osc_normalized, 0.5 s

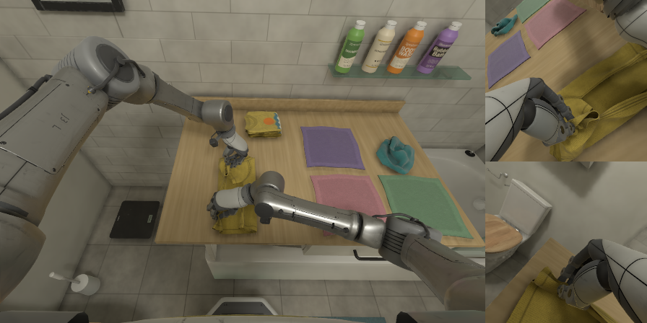R 445 97 899, 1 26 -97, 0 97 26, 0, tips 18 45 132, 25 60 135, 6 61 134, -11 57 132. L 639 69 946, 0 36 -93, 1 93 36, 0, tips 18 -46 133, 25 -60 135, 6 -58 135, -11 -55 132. Base. Head 0 52. Camera 132 32 1610, 61 -2 -79, 0 -100 2

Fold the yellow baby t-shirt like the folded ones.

[-0.004, -0.090, -0.031, 0.201, -0.005, -0.004, 0.99, 0.000, 0.008, -0.002, 0.000, 0.000, 0.000, 0.000, -0.007, -0.001, 0.000, 0.000, 0.000, 0.012, -0.209, -0.207, 0.137, -0.001, 0.003, 0.99, 0.000, 0.000, 0.000, 0.000, 0.000, 0.000, 0.000, 0.000, 0.000, 0.000, 0.000, 0.000, 0.000, 0.000, 0.000, 0.000, 0.000]
